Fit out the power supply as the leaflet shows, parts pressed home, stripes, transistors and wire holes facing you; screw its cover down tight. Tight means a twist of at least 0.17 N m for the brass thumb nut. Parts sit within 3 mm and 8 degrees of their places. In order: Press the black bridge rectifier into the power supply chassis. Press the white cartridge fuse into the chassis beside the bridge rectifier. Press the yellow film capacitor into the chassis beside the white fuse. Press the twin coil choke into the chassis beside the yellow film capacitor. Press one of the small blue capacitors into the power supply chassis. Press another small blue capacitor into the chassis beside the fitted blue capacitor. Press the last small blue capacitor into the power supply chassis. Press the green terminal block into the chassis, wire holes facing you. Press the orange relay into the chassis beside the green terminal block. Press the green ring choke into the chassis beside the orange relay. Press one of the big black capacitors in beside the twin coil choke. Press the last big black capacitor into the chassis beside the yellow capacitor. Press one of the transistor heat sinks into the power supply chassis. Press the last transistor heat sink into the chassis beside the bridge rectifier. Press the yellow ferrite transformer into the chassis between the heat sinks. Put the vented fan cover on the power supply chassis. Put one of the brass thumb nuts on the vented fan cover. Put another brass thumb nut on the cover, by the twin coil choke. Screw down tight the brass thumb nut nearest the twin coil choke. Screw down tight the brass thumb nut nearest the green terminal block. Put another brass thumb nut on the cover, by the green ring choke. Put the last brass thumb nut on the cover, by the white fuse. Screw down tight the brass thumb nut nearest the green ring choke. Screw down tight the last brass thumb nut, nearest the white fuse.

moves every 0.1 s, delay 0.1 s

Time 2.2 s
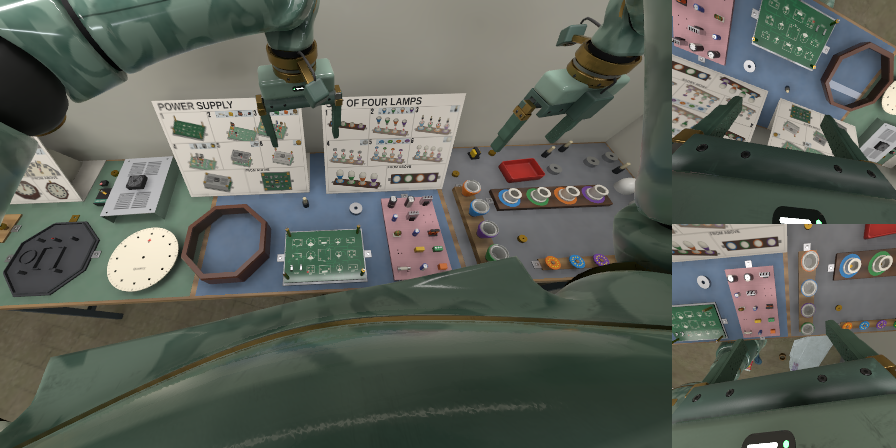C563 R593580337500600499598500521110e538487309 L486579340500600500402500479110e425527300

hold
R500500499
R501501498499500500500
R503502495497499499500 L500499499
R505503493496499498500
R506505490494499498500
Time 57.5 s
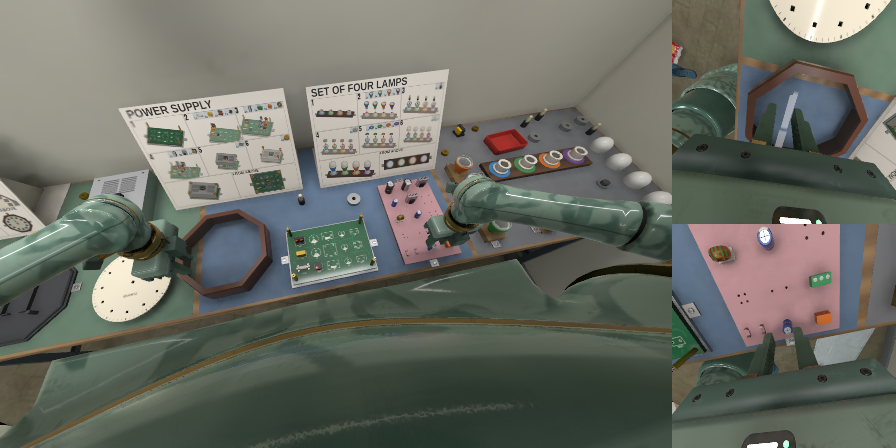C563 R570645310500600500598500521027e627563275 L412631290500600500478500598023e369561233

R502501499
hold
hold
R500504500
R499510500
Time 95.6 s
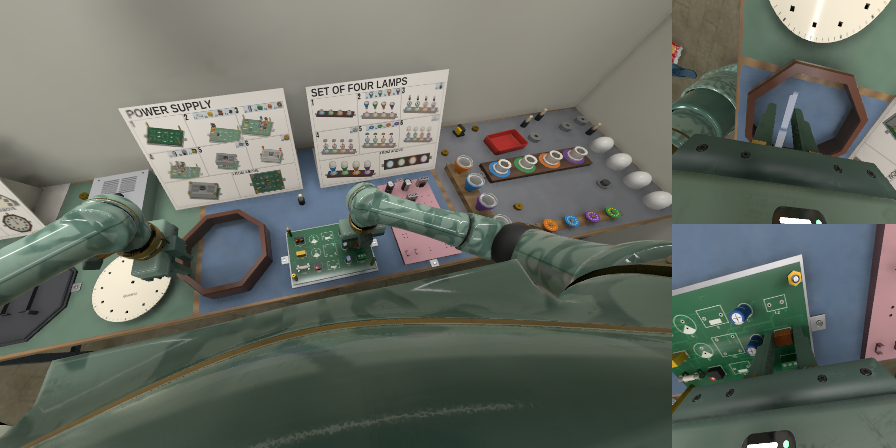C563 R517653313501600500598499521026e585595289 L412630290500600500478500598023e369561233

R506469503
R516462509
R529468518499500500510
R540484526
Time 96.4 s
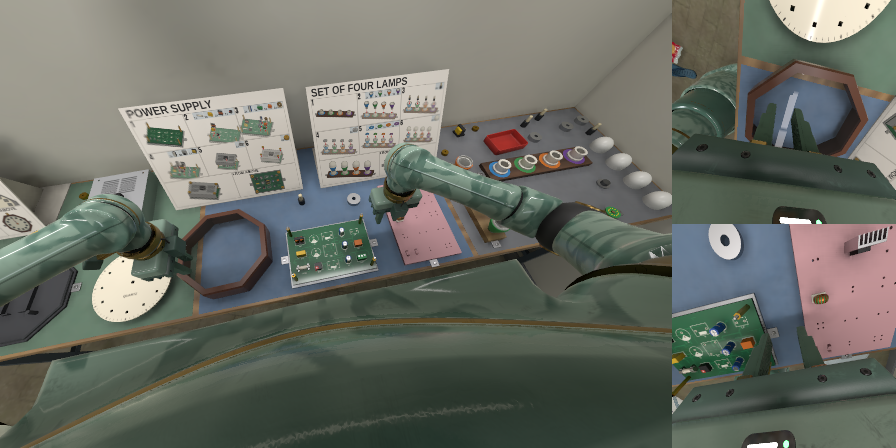C563 R538638327500600499598500521036e601583292 L412630290500600500478500598023e369561233

R525515516
R514516509
R506512504
hold
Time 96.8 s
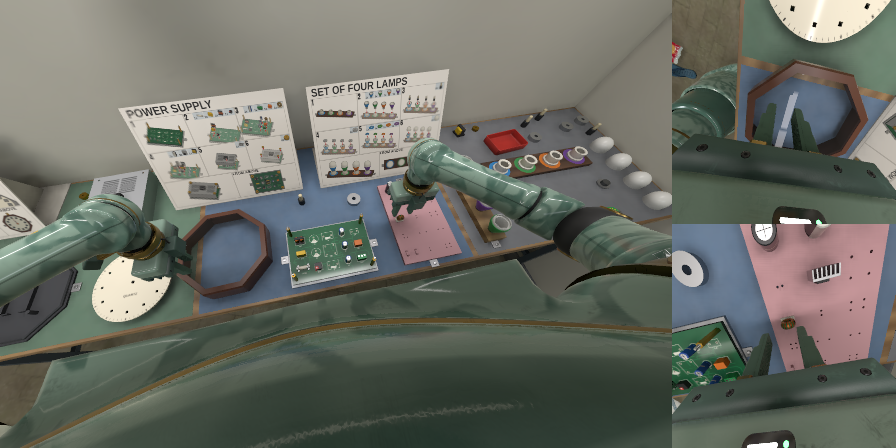C563 R549644334500600499598500521036e605582289 L412631290500600500478500598023e369561233

hold
hold
hold
R502505500
R504510500501499500500
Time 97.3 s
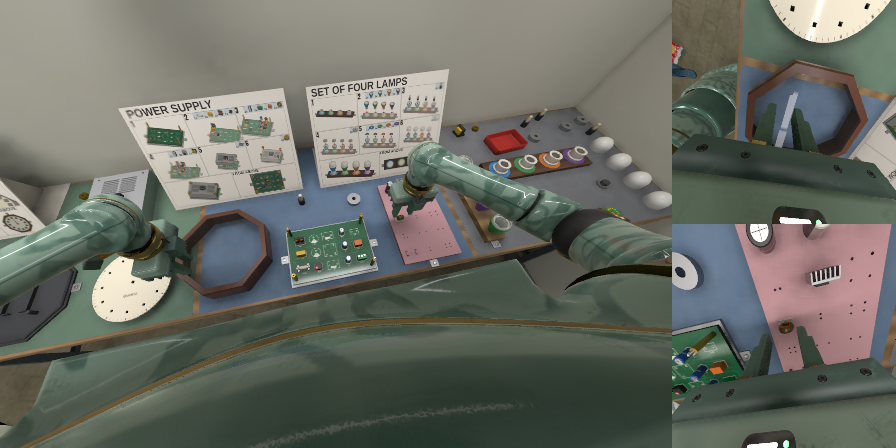C563 R550645334500600500598500521036e605583289 L412630290500600500478500598023e369561233

R503517499
R501520499
R500518499
R500512500500500500477
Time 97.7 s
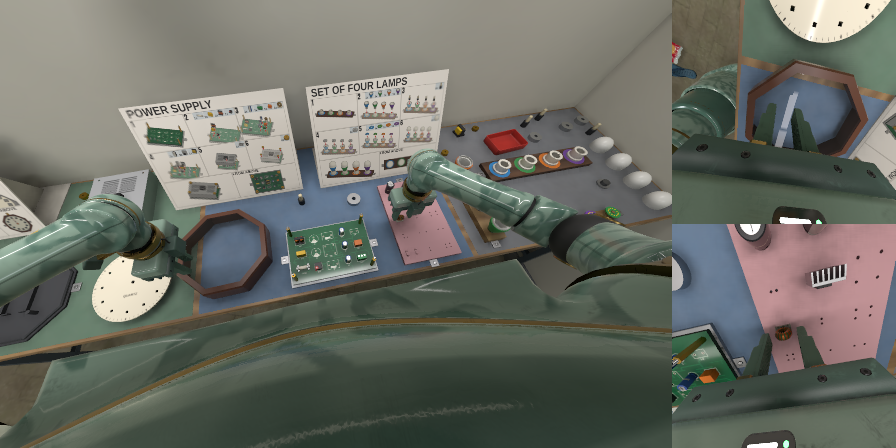C563 R551652334500600500598500521036e604585287 L412630290500600500478500598023e369561233

R500506500
hold
hold
R500501500
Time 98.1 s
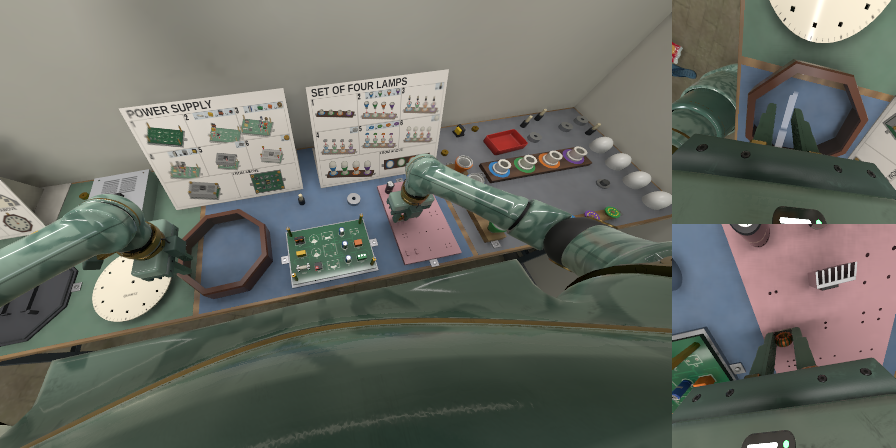C563 R551655334500600500598500521024e603586287 L412631290500600500478500598023e369561233

R500496500
R500488500
R501476500
R498466499
R486459495
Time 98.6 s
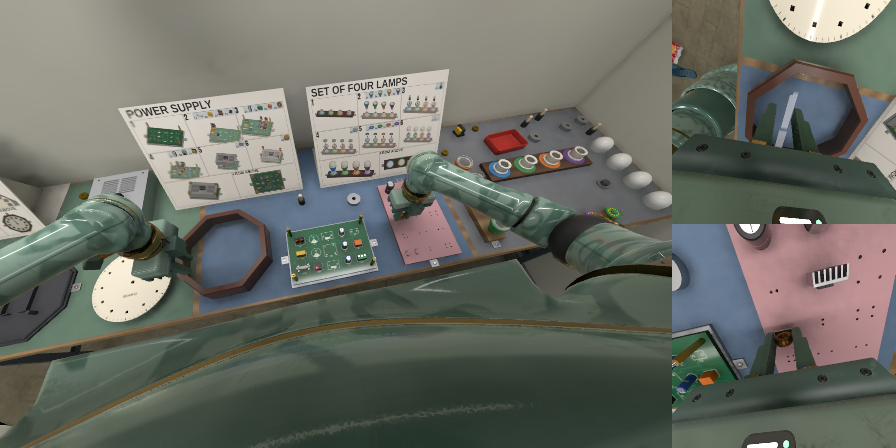C563 R551650334500600501598499521024e605584287 L412630290500600500478500598023e369561233

R472458492
R455472487
R443490483e463514518
R437500482e454519516
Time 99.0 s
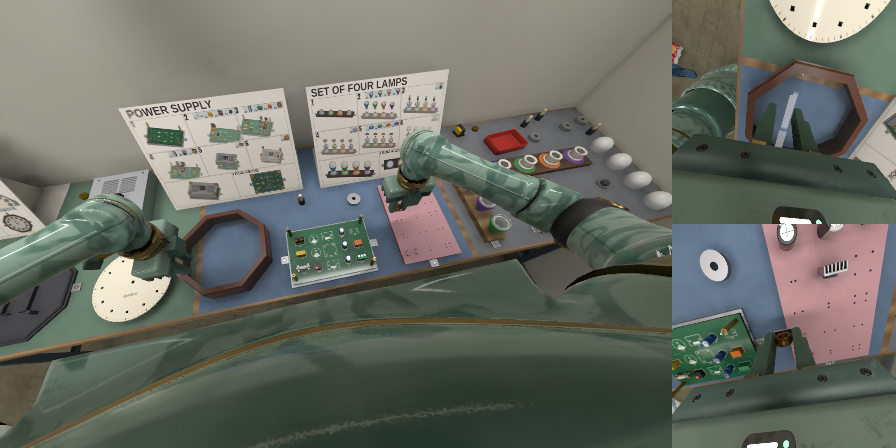C563 R540635331500600501598500521024e602581294 L412630290500600500478500598023e369561233

R440505483e453518512
R457517487
R475530492
R490530496
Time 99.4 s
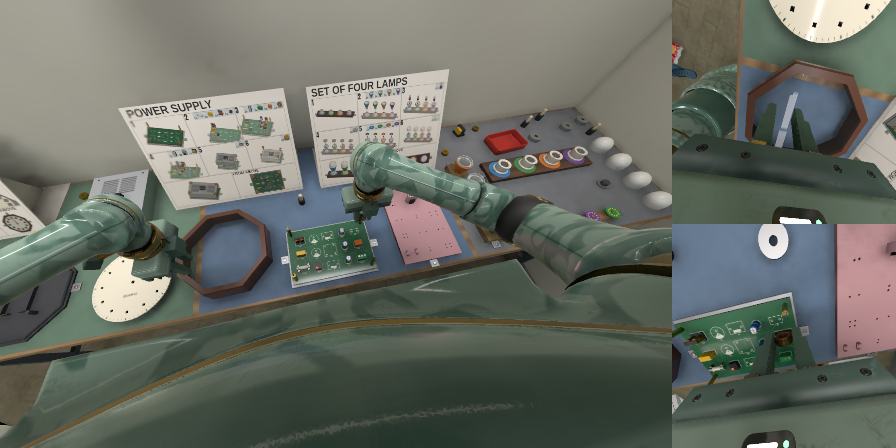C563 R517638325501600500598499521024e584588298 L412631290500600500478500598023e370561233

R498522499
R501512500
hold
hold
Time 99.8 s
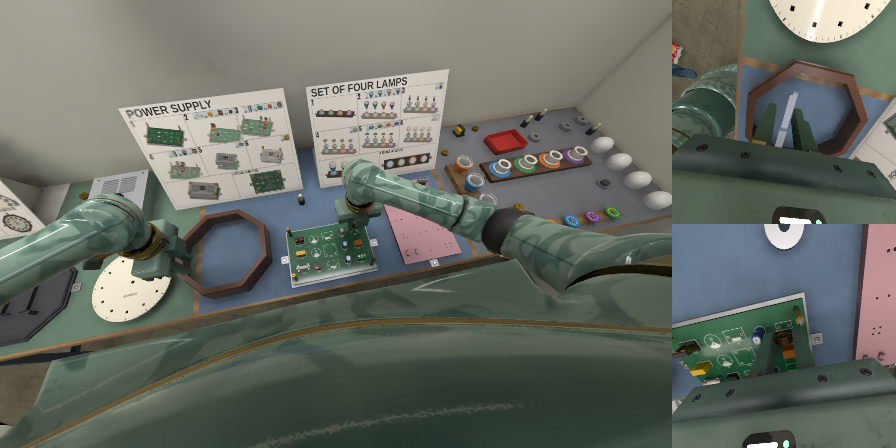C563 R515647324500600500598499521024e581592295 L412630290500600500478500598023e369561233

hold
hold
R501504500
R501507500
R500510500
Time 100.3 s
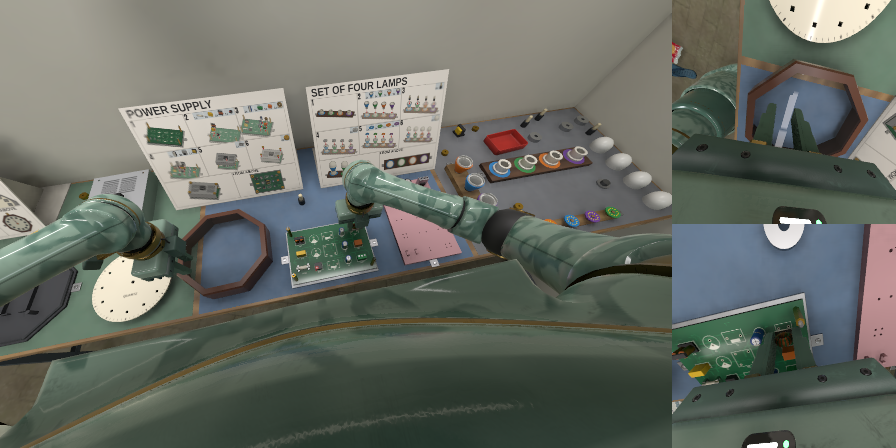C563 R515649324501600500598499521024e581593295 L412630290500600500478500598023e369561233

R500510500
R500509500
R500506500
R500506500
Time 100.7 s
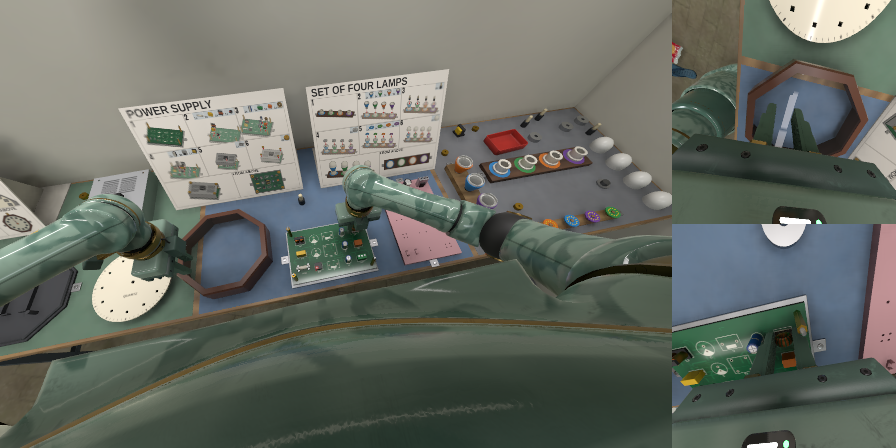C563 R515652324500600500598500521024e580594293 L412630290500600500478500598023e369561233

R500508500
R501510499
R501511498
R501507498
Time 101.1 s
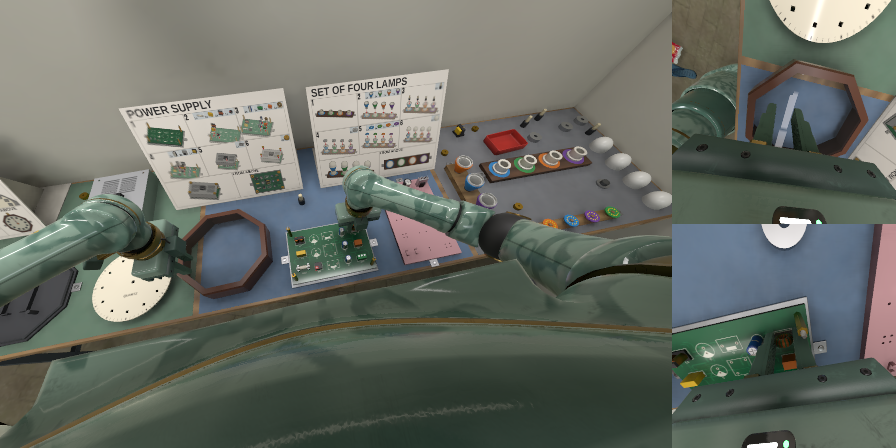C563 R515653325500600501598500521024e580594293 L412631290500600500478500598023e369561233

R501500499
R501499499
hold
hold
R501499499499500499510
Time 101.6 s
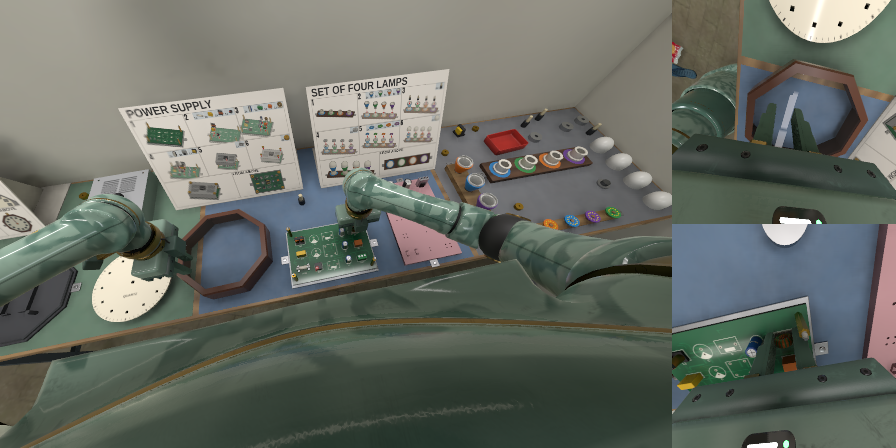C563 R515654324500600501598500521024e580594293 L412630290500600500478500598023e369561233

R501498499499500499505
hold
hold
R500498500
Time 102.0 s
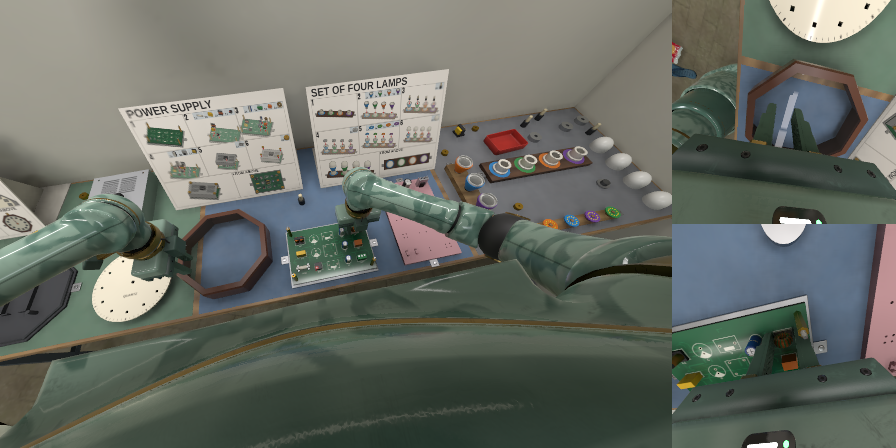C563 R515654324501600500598499521029e580594293 L412630290500600500478500598023e369561233

R500490500
R500481500
R500468500
R502458503
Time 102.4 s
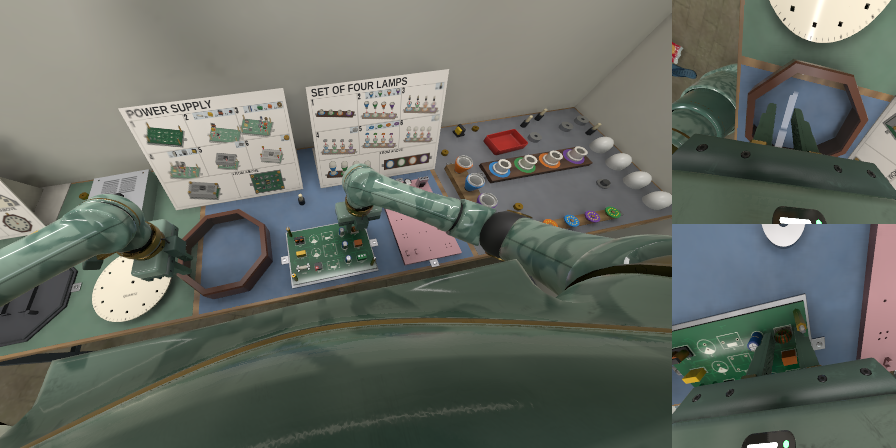C563 R515650324501600500598499521029e580593294 L412630290500600500478500598023e369561233

R512462515
R524473530500500500507
R533488542e515487506
R537499548e512492503
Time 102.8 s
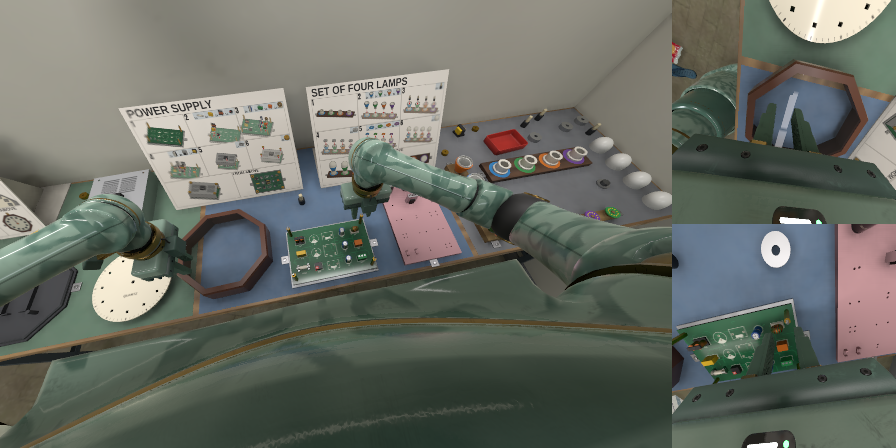C563 R520636330501600501598499521029e585586300 L412631290500600500478500598023e370561233

R539504549e508493503
R538505548
R535509544
R529513536
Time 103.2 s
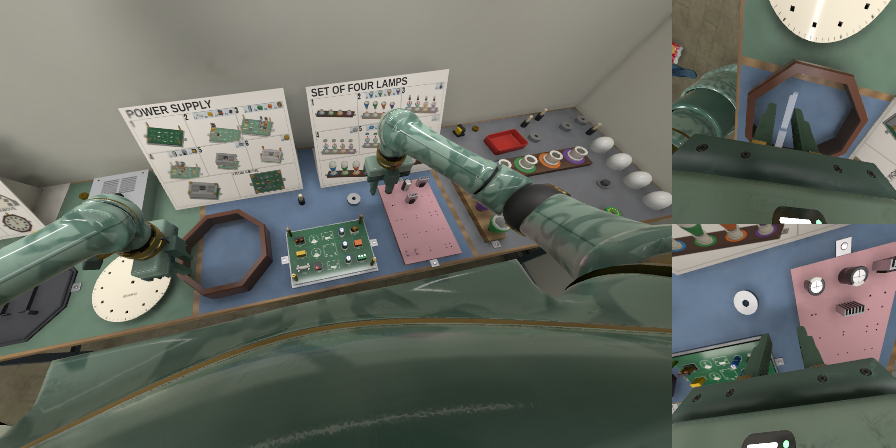C563 R535636350501600500598500521036e588583302 L412630290500600500478500598023e369561233

R519514525501500501500
R511512514
R505508506
hold
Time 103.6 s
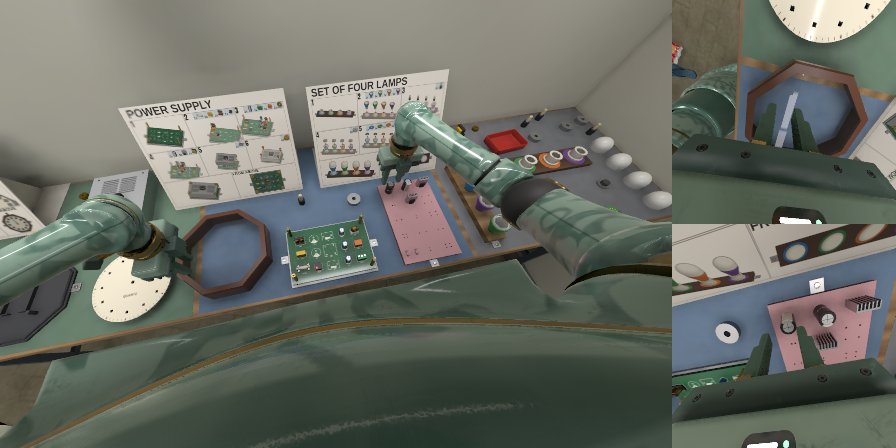C563 R544642361500600500598500521036e587582303 L412630290500600500478500598023e369561233

R500501500
hold
R501501500
R502505500
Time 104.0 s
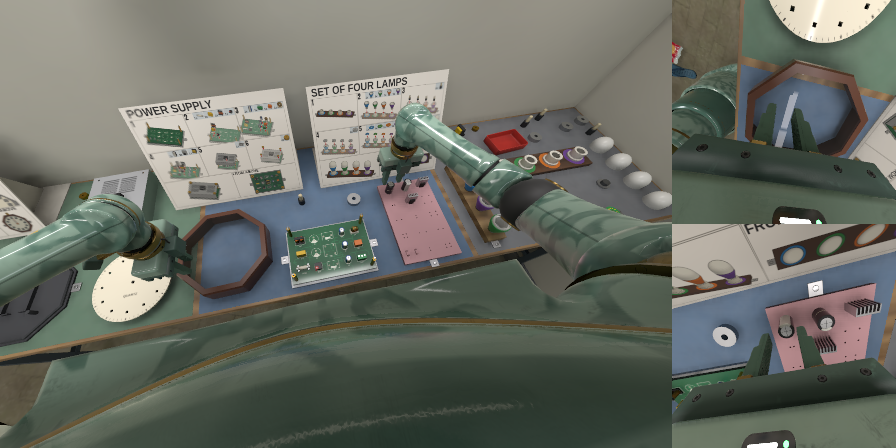C563 R544643362500600500598500521036e586582303 L412630290500600500478500598023e369561233

R503511500
R502518500
R501521500
R500519499
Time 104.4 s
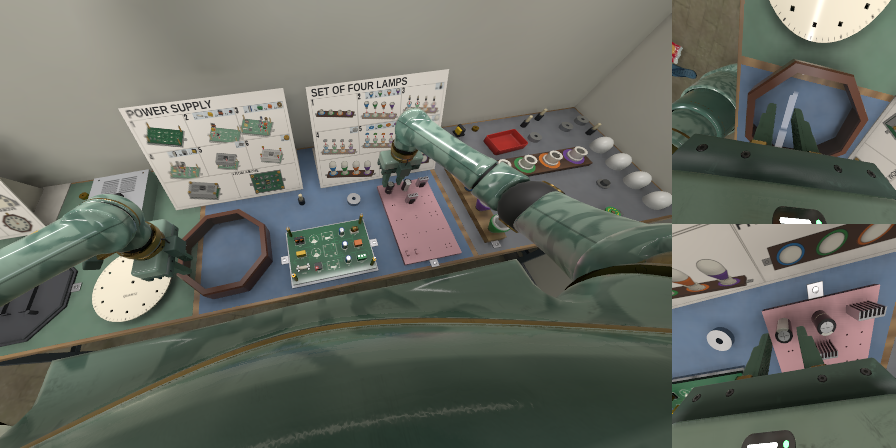C563 R545647362500600500598500521036e585583303 L412630290500600500478500598023e369561233

R500513499500500499477
R500507499
hold
hold
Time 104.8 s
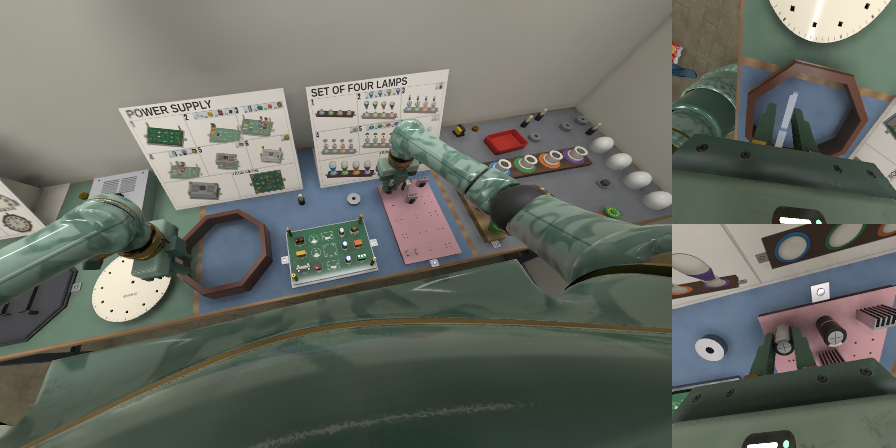C563 R545653362501600500598499521024e583585302 L412630290500600500478500598023e369561233

R501499500
R500494500
R500486500
R500475500
R499466499500498500500
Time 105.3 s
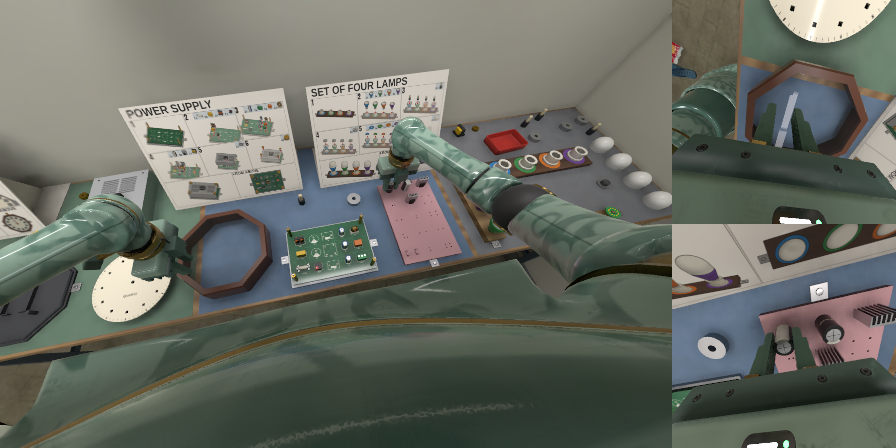C563 R545650362501600500598499521024e584584302 L412631290500600500478500598023e369561233

R493460494500492500500
R486460489499482500500
R478472483499468500500
R472487480499456500500
